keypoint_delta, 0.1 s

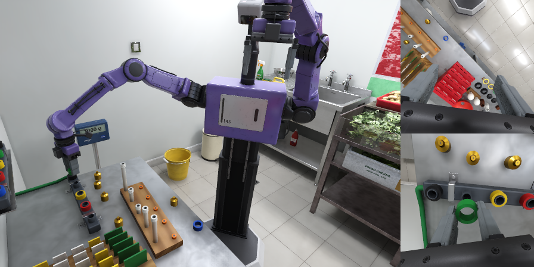R -493 579 794, 1 100 0, 81 0 -59, 35. L 176 122 623, 0 100 0, 96 0 -28, 94. Base. Camera 704, 2 44 90, 100 -4 0

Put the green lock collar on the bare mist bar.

R500515501501500496494501502 L500500499 B500500500
